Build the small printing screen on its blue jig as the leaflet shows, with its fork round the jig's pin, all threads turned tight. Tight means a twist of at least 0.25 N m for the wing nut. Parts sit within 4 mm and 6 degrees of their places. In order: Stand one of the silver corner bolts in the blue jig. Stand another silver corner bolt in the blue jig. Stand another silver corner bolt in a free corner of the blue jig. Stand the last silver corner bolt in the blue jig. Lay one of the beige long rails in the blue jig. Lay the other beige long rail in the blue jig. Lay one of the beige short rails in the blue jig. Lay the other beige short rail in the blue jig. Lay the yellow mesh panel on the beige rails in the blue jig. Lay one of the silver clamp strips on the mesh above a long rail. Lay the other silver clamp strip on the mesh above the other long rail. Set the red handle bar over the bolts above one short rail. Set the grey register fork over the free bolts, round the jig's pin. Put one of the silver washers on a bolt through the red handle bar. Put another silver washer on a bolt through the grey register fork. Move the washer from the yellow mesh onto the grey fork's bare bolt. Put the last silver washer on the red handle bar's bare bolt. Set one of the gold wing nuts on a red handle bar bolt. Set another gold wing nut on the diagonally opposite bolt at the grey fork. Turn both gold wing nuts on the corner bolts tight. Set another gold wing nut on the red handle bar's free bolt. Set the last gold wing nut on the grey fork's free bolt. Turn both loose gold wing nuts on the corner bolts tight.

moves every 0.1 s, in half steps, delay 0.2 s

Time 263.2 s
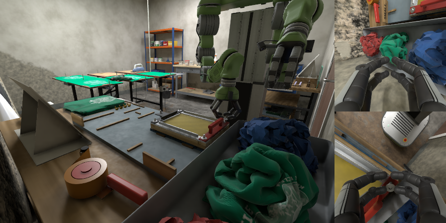C520 R564569423500600501600500496005t518487629i518508628m482515631r482484631e562529496 L578518362458577451549564559003t518510647i518491647m482491647r482509647e626527440

R501504502
hold
hold
hold
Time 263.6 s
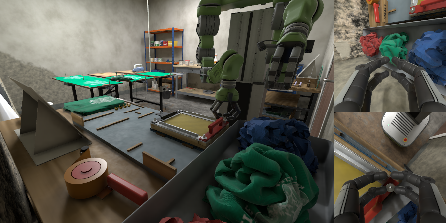C520 R565570423500600501600500496005t518487629i518508628m482515631r482484631e562530496 L578518362458577451549564559003t518510647i518491647m482491647r482509647e626527440

R499502503
R499506503
R499508503
R501506502
R501504502t500497501i500504501m500498498r500502498
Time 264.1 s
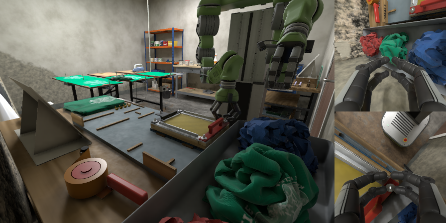C520 R564572423500600501600500496005t518487629i518508628m482515631r482484631e562530496 L578518362458577451549564559003t518510647i518491647m482491647r482509647e626527440

Rt500492502i500511502m500504499r500496499
Rt500489502i500515502m500509500r500492500
Rr500491501
hold
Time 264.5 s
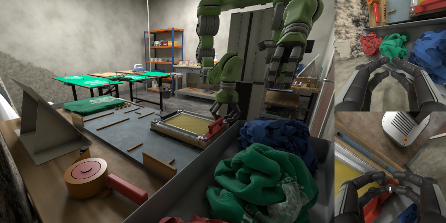C520 R565572423500600501600500496022t518480630i518518630m482519630r482481630e562530496 L578518362458577451549564559003t518510647i518491647m482491647r482509647e626527440

hold
Rr500499500
Ri500501500
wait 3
R499486503
R499472503
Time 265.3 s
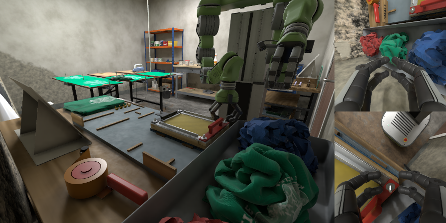C520 R565572423500600501600500496033t518476631i518525630m482524631r482475631e562530496 L578518363458577451549564559003t518510647i518491647m482491647r482509647e626527440

R501456502
R501446502497500499500
R499450503
R499464503500500500500
